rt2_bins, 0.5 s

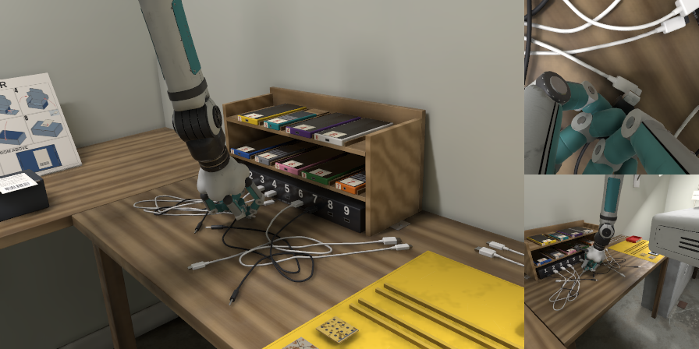R 582 106 19, 35 22 -91, 22 -96 -15, 14, tips 0 -14 132, -21 7 91, 8 15 132, 14 1 115, 10 -9 116. Base. Camera 159 -779 459, 45 82 -34, 86 -50 -7

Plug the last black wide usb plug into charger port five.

0 142 136 119 113 133 130 254 128 128 128 128 128 128 128 128 128 128 128 128 128 128 128 128 128 128
